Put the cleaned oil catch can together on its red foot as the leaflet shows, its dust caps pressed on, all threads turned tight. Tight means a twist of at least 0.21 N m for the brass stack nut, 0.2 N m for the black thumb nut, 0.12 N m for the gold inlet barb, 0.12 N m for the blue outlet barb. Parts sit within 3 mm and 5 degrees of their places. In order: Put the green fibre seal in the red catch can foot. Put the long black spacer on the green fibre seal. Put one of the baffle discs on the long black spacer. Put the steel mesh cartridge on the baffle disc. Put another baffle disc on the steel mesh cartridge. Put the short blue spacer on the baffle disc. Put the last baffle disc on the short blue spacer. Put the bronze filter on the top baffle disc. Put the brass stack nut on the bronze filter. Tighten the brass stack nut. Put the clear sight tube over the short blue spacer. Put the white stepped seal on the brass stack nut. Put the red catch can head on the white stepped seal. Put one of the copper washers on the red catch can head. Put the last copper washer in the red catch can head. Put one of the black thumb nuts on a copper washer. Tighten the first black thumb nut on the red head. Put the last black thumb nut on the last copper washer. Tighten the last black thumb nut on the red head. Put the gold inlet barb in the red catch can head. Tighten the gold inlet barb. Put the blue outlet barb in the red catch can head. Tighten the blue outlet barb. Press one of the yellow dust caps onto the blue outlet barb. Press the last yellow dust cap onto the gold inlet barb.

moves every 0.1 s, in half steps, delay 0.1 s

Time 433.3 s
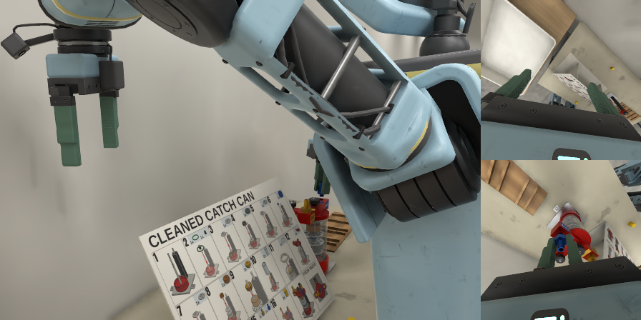C512 R551582515489599494542500409021e623532557 L449529390500600500511500599110e492481327

hold
hold
R497500500
R494502500499500501500
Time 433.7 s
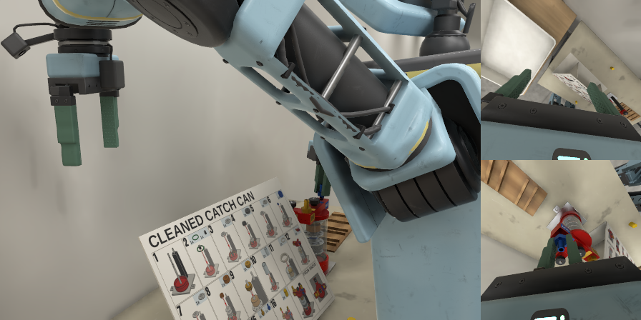C512 R551582515489599495541500409021e624532557 L449529390500600500511500599110e492481327

hold
R499504499
R500508500
R500512500
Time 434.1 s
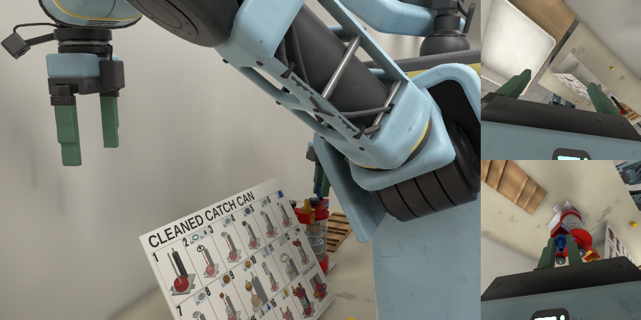C512 R550583515488599494541499409021e623532557 L449529390500600500511500599110e492481327

R500508500
R500508500
hold
hold
R499502501500536500500
